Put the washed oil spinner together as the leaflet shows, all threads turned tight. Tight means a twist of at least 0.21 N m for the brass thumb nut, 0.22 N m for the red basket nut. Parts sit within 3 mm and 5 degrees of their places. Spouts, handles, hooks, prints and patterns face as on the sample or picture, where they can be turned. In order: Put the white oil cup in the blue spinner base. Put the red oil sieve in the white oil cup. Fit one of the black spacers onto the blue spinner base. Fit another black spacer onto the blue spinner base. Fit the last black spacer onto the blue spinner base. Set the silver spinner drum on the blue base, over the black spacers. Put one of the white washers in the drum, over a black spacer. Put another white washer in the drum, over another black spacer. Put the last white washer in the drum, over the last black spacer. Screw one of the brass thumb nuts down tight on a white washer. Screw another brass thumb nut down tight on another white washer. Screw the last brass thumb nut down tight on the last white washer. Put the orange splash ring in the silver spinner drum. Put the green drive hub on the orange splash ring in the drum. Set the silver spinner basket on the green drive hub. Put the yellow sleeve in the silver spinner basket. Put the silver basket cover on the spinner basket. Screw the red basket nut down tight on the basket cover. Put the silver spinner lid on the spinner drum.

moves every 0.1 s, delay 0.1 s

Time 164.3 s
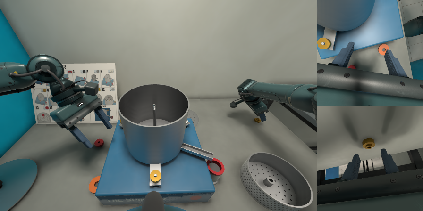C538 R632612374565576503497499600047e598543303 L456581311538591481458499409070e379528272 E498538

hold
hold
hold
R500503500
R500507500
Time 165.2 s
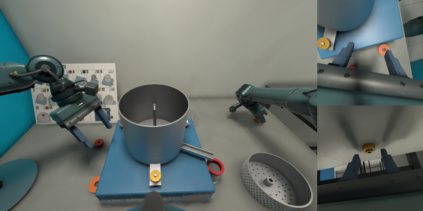C538 R633616374567574505494499600047e597545303 L456581311538591481458499409070e379528272 E498538

R500505500
hold
hold
R500500500500500500471
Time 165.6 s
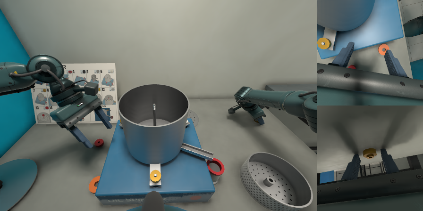C538 R633619374567574505494499600047e597546304 L456581311538591481458499409070e379528272 E498538

hold
hold
hold
hold
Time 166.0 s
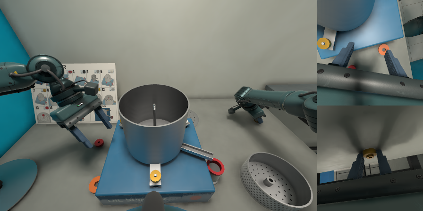C538 R633619374567574505494499600029e597547304 L456581311538591481458499409070e379528272 E498538

hold
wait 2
R499497500500501504500
R498495500499501509500
R497492499500501514500
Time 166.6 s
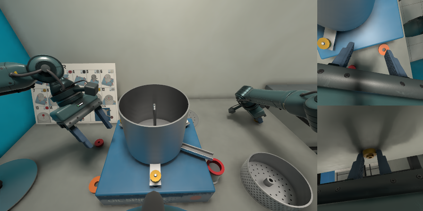C538 R632618374562578504494500600029e598546303 L456581311538591481458499409070e379528272 E498538

R494492498500501517500
R492492496500501518500
R490494495500501518500
R488497494500501519500
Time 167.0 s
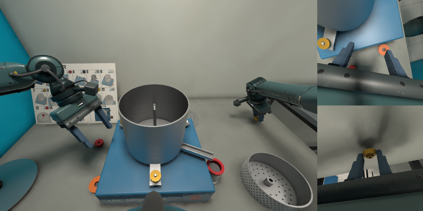C538 R630615373544590503496498600029e602543300 L456581311538591481458499409070e379528272 E498538

R486498493500501519500
R484500492500501519500
R483501491500501518500
R483501491500501519500
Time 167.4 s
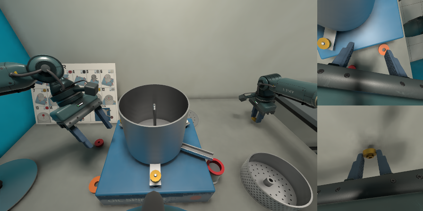C538 R622615369514599503498497600029e609543295 L456581311538591481458499409070e379528272 E498538

R483500491500501519500
R483500490500501519500
R483499491500501518500
R484499491499501518500
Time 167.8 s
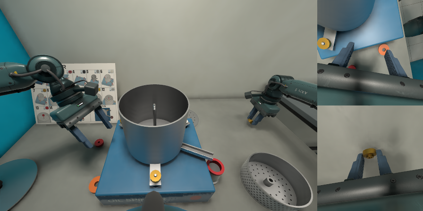C538 R615615365487599503500497600029e613545291 L456581311538591481458499409070e379528272 E498538

R483499491499501519500
R483499491500501519500
R483498491500501518500
R484498491500501518500
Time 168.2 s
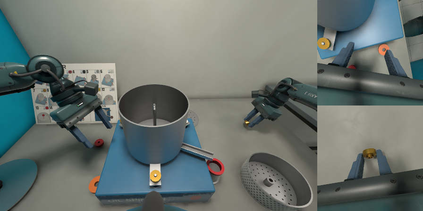C538 R608614362461592503502498600029e615548288 L456581311538591481458499409070e379528272 E498538

R484498491500501519500
R484498491500502519500
R484498491500502519500
R484501491500501518500
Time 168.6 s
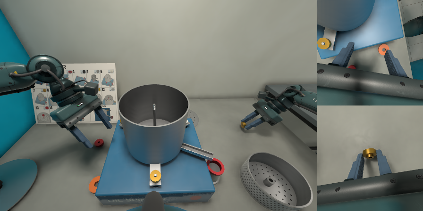C538 R602613358440580504504499600029e617551286 L456581311538591481458499409070e379528272 E498538

R486506492500500517500
R491510495500500511500
R496511498
R499507499
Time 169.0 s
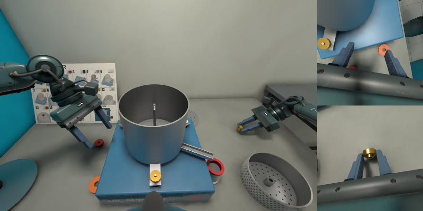C538 R597616356426567504505499600029e616557285 L456581311538591481458499409070e379528272 E498538

R500503500
R500500500500500500500
hold
R500500500
R500502500
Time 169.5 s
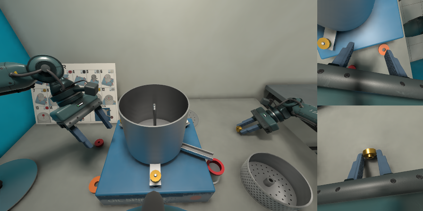C538 R597617355426567504505500600029e616558285 L456581311538591481458499409070e379528272 E498538

R500503500
R500503500
R500503500
R500504500
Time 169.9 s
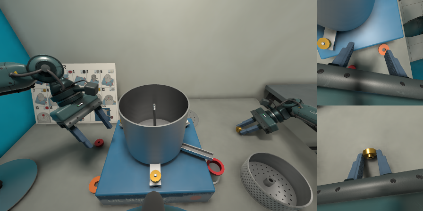C538 R597618356426567504505499600029e615559286 L456581311538591481458499409070e379528272 E498538

R500500500
hold
hold
hold
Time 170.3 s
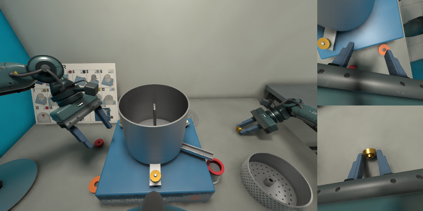C538 R597618356426567504505500600029e615559286 L456581311538591481458499409070e379528272 E498538

hold
hold
R500500500500500500518
hold
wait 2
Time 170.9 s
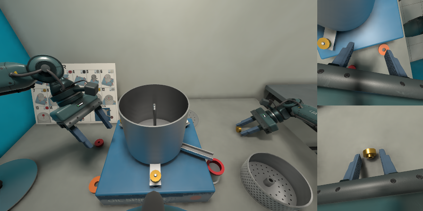C538 R597618355426567504505500600047e615559286 L456581311538591481458499409070e379528272 E498538

hold
hold
R500500500500500499500
R500499500500500495500
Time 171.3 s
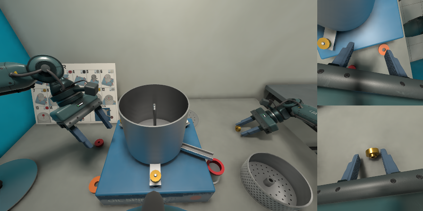C538 R597618355426567504505500600047e615559286 L456581311538591481458499409070e379528272 E498538

R500498500499500491500
R500497500499500486500
R500498500499500482500
R500498500499500480500
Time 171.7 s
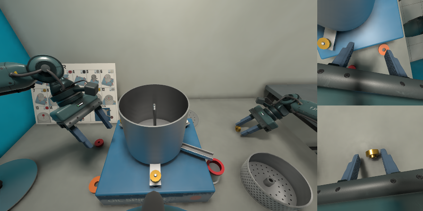C538 R597617355440580503505500600047e619553283 L456581311538591481458499409070e379528272 E498538

R500498501499500480500
R501499501499500481500
R500499500499500481500
R500499500499500481500
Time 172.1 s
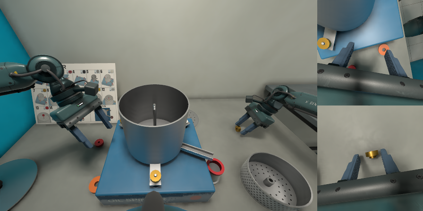C538 R597617355462592502505500600047e621549282 L456581311538591481458499409070e379528272 E498538

R500498500499500481500
R500499500499500480500
R500499500499500480500
R500499500499500481500
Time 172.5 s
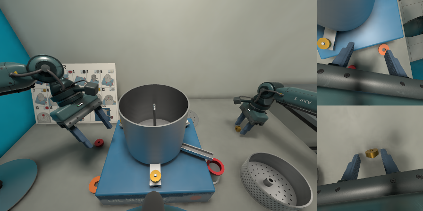C538 R597617355489599501505500600047e620544284 L456581311538591481458499409070e379528272 E498538

R500499500499500481500
R500500500499500481500e488492515
R499500500499500480500
R500500500498500480500
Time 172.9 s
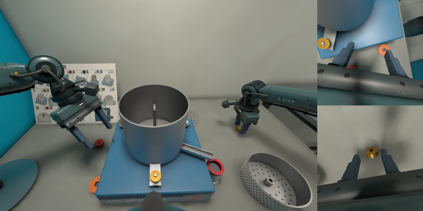C538 R598617355517598500505500600047e616542289 L456581311538591481458499409070e379528272 E498538

R500500500498500481500
R500500500499501481500
R500500500499500481500
R500500500499500481500
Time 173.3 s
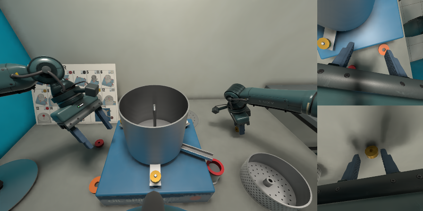C538 R598617355548588498505500600047e606541297 L456581311538591481458499409070e379528272 E498538

R500501500499500480500
R499501499499500480500
R499501500499500482500
R500501500499500486500
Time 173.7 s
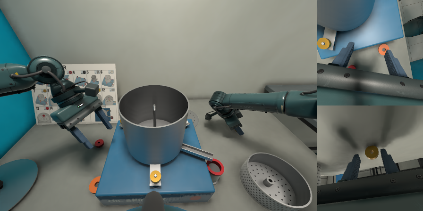C538 R597617355568573497505500600047e599542302 L456581311538591481458499409070e379528272 E498538

R500501500499500490500
hold
hold
R500500500500500500500
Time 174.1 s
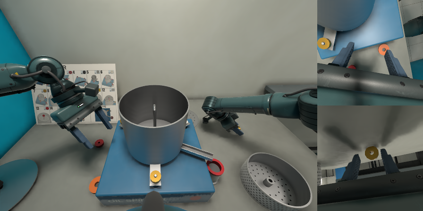C538 R597617355577564496506500600047e593545305 L456581311538591481458499409070e379528272 E498538

R500500500
hold
R500502501
R500503503
R500504503
R500503503
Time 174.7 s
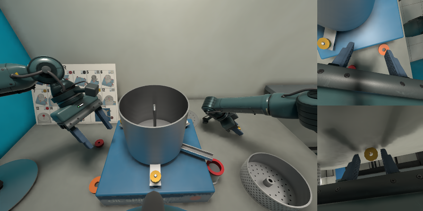C538 R598618356577564496506500600047e593545306 L456581311538591481458499409070e379528272 E498538

hold
R500501500
R500501500500500500471
hold
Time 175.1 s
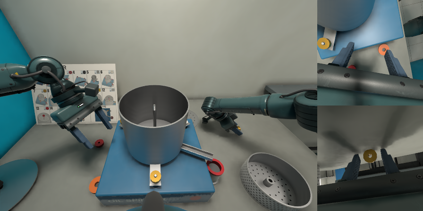C538 R597619357576564496506500600047e592546306 L456581311538591481458499409070e379528272 E498538

R500500500
hold
hold
hold
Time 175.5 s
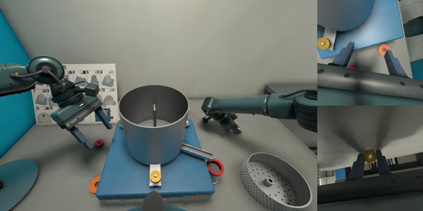C538 R598619357576564496506500600027e592546306 L456581311538591481458499409070e379528272 E498538

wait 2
R500494500 L500494500
R499487500500499502500 L499491498500499500500
R494479501500495509500 L496496490501498501500
R488475501499492517500 L493507480501497502500
R476476499498490522500 L489520472501497502500
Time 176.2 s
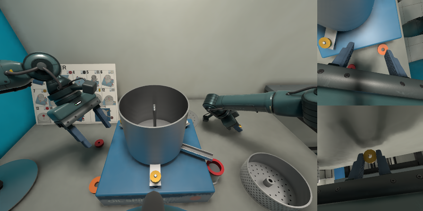C538 R596614357573568498502500600027e595542304 L455579310537591482459499409070e378528270 E498538

R464481498496488525500 L487530469500497501500
R458483497495487526500 L487536470500497501500
R458483497495488526500e512489489 L489537473500497502500
R458482496494488526500 L494537482500497502500
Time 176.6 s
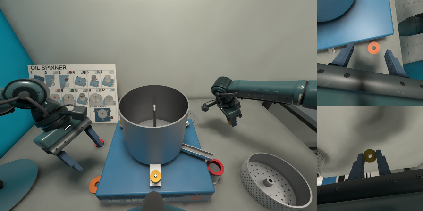C538 R583605356545589504485503599027e604536299 L450590298536592485464499407070e372534259 E498538

R456481496493487526500 L497538491501497502500e498509496
R456481495492488526500 L498538498
R457481494490488526500 L499536500500498501500
R457480494489488525500 L499527501500498501500
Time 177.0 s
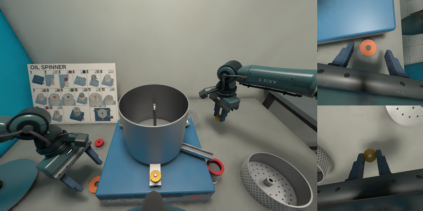C538 R565597354508600500466503594027e607533296 L449605292534593487467499405070e370538256 E498538

R457479493488487524500 L500517501
R458478492488487524500 L500508500
R459478492487488524500
R462479493487488522500
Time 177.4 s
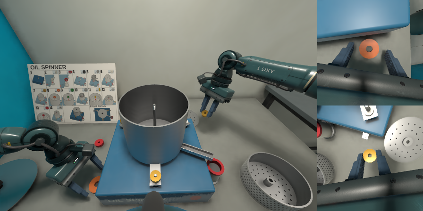C538 R547588351475595481448503585027e603536299 L449614292534593488469499405070e371540258 E498538

R466483493488489520500
R478493495491492515500
R490502497494495509500
R498503499497498504500
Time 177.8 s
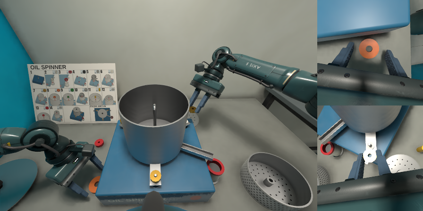C538 R533581348453578459434500575027e595541305 L448614292534593488469499405070e371540258 E498538

hold
R500500500500500500500
hold
hold
hold
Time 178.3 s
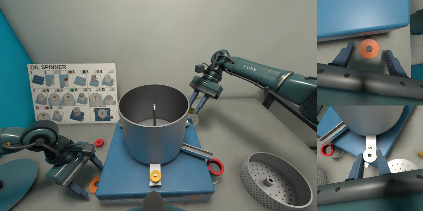C538 R533582348452577457433499574027e594542305 L448614292534593488469499405070e371540258 E498538

R498501497
R495502495
R491503492
R488504490
R489503490
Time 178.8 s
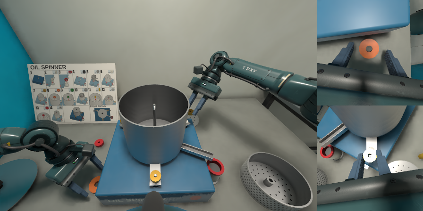C538 R530583346452577457433499574027e595542305 L448614292534593488469499405070e371540258 E498538

R493502493
R497501497
hold
hold
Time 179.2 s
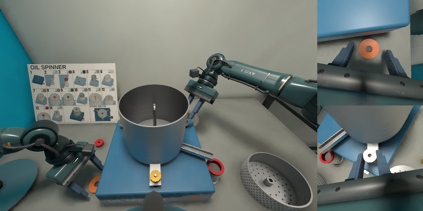C538 R527584343452577457433500574027e596543304 L448614292534593488469499405070e371540258 E498538

hold
R500501500
R499502500
R500505500
R500507500
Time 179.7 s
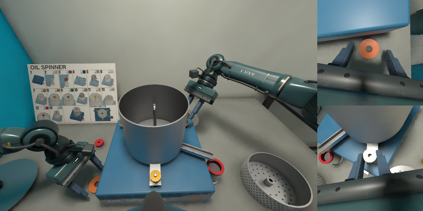C538 R527585343452577457433500574027e596543304 L448614292534593488469499405070e371540258 E498538

R500510500
R500511500
R500508500
hold
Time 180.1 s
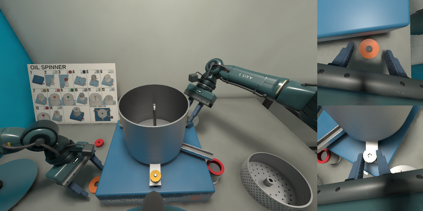C538 R527588343452577457433500574027e595545304 L448614292534593488469499405070e371540258 E498538

hold
R500503500500507500500e508497496
R499503500500515500500
R499503500500520500500
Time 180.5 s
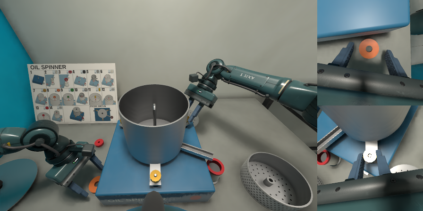C538 R527588343448577462441499581027e599544303 L448613292534593488469499405070e371540258 E498538

R500504500500518500510
R500505499500511500504
R502505498
R507502501500501500500
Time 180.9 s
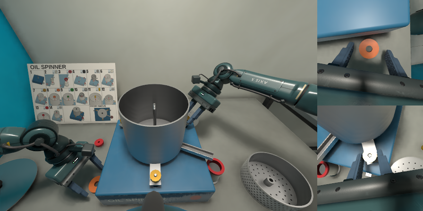C538 R527590342442577472455500589031e604544299 L448613292534593488469499405070e371540258 E498538

R511501504
R508501507
R500500507
R486499499
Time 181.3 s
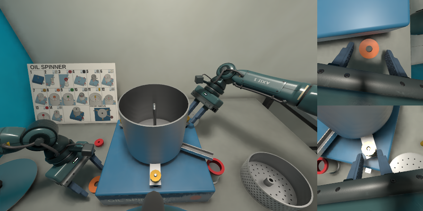C538 R530590345442576472456500590031e605545298 L448613292534593488469499405070e371540258 E498538

R477500491
R482499489
R495499492
R513500500
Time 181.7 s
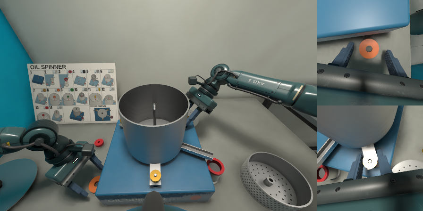C538 R524590341442577471455500590031e603545299 L449613292534593488469499405070e371540258 E498538

R522500509
R518500512
R504500509
R486500500
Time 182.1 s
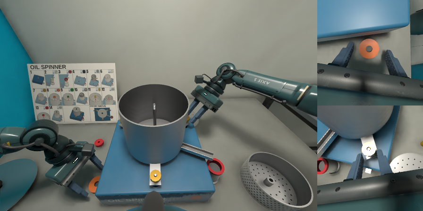C538 R530590345442576472456500590031e605545298 L448613292534593488469499405070e371540258 E498538

R477500491
R482500489
R496500492
R512500501e506496496
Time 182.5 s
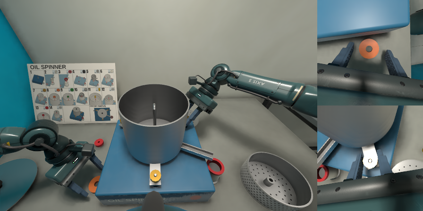C538 R524590341443577472455500589031e603545299 L448613292534593488469499405070e371540258 E498538

R522500509
R518500511
R504501508
R486500499
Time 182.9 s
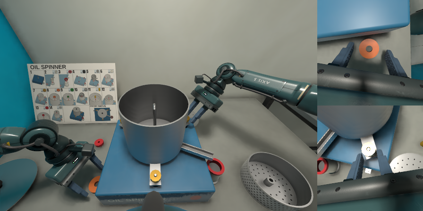C538 R530590345442576472456500590031e604545299 L448613292534593488469499405070e371540258 E498538

R477500491
R482500489
R496500492
R513500501
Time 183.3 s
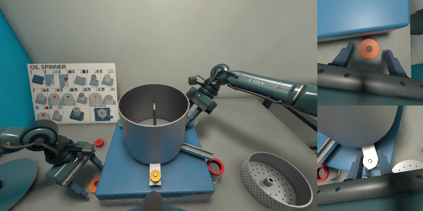C538 R524590341442577472455500589031e603545300 L448613292534593488469499405070e371540258 E498538

R523500509
R517500511
R504500508
R486500500
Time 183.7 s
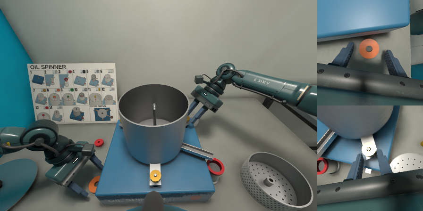C538 R530590344442576472456500590031e605545298 L448613292534593488469499405070e371540258 E498538

R478500491
R482500489
R496500492
R513500501
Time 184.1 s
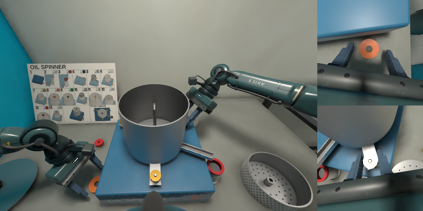C538 R524590341442577472455500590032e604545299 L449613292534593488469499405070e371540258 E498538

R523500509
R517500511
R504500508
R487500500e493495506
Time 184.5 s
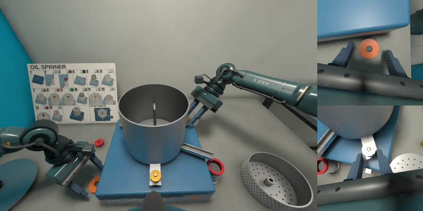C538 R530590345442576472456500590031e604545299 L448613292534593488469499405070e371540258 E498538

R478500491e495496504
R482499489
R495500492
R513500501
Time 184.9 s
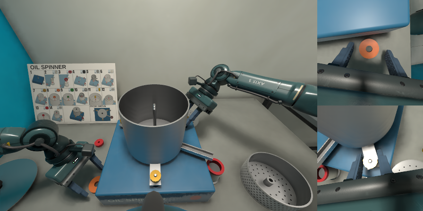C538 R524590341442577472456499590031e604545299 L448614292534593488469499405070e371540258 E498538

R523501509
R518501511
R504501508
R486500499
